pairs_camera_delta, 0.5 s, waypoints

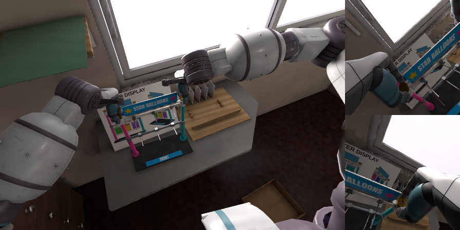R 46 -79 746, 6 64 77, -16 -75 64, 12, tips 20 34 153, 23 80 154, 9 54 80. L -223 0 696, 5 64 77, 10 76 -64, 13, tips 24 -33 154, 24 -79 155, 9 -55 80. Base. Camera 865, -5 -64 -77

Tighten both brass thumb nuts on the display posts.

R: position x=-2 y=-1 z=+1 rotation rx=-2.8 ry=-31.3 rz=-37.8 grip=+2 thumb thumb_x=+1 thumb_y=-1 thumb_z=+0 index index_x=+0 index_y=+2 index_z=+0 middle middle_x=+0 middle_y=+0 middle_z=+1 | L: position x=+0 y=+1 z=+0 rotation rx=-1.0 ry=-18.5 rz=-22.6 grip=-13 thumb thumb_x=-1 thumb_y=-10 thumb_z=-2 index index_x=+1 index_y=+9 index_z=-2 middle middle_x=+0 middle_y=+0 middle_z=+9 | base forward=+0 left=+0 turn_left=+0.0
